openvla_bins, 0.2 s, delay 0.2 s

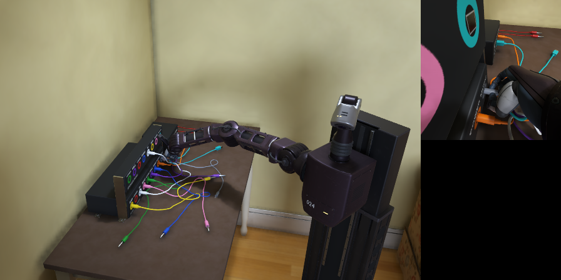R -225 94 1932, -61 67 43, 36 -25 90, 0, tips 9 33 88, 15 50 94, 6 38 52, -9 36 47, -18 35 43. Base. Camera 1054, 1 -88 -48

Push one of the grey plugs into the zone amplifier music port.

128 128 128 128 128 128 42 127 114 134 126 142 134 127 129 131 128 127 130 128 127 131 128 128 128
